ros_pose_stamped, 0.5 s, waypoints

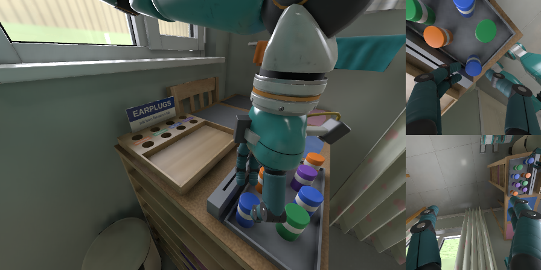R 428 -270 465, 0 0 -100, 0 100 0, 126, tips 0 -75 146, 12 74 147, -12 74 147. L 323 107 83, 0 0 -100, -73 -68 0, 44, tips 0 31 145, 12 -30 146, -12 -29 146. Base. Head 46 31. Camera 171 64 278, 59 61 -52, 72 -70 0
right_pose: {position: {x: 0.4283, y: -0.2699, z: 0.4648}, orientation: {x: -0.001, y: 1.000, z: 0.000, w: 0.001}}
right_gripper: {position: 0.1261}
right_thumb: {thumb_x: 0.0000, thumb_y: -0.0749, thumb_z: 0.1456}
right_index: {index_x: 0.0115, index_y: 0.0736, index_z: 0.1467}
right_middle: {middle_x: -0.0115, middle_y: 0.0736, middle_z: 0.1467}
left_pose: {position: {x: 0.3231, y: 0.1073, z: 0.0833}, orientation: {x: -0.917, y: 0.399, z: 0.003, w: 0.001}}
left_gripper: {position: 0.0438}
left_thumb: {thumb_x: 0.0000, thumb_y: 0.0312, thumb_z: 0.1453}
left_index: {index_x: 0.0115, index_y: -0.0300, index_z: 0.1462}
left_middle: {middle_x: -0.0115, middle_y: -0.0295, middle_z: 0.1465}
base: {forward: 0.0000, left: 0.0000, turn_left: 0.000}
head: {pan: 0.799, tilt: 0.550}

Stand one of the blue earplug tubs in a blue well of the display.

right_pose: {position: {x: 0.4287, y: -0.2695, z: 0.4648}, orientation: {x: -0.001, y: 1.000, z: 0.000, w: 0.001}}
left_pose: {position: {x: 0.3231, y: 0.1068, z: 0.0574}, orientation: {x: -0.917, y: 0.399, z: 0.003, w: 0.000}}
left_gripper: {position: 0.0441}
left_thumb: {thumb_x: 0.0000, thumb_y: 0.0313, thumb_z: 0.1453}
left_index: {index_x: 0.0115, index_y: -0.0301, index_z: 0.1462}
left_middle: {middle_x: -0.0115, middle_y: -0.0302, middle_z: 0.1462}
base: {forward: 0.0000, left: 0.0001, turn_left: 0.000}
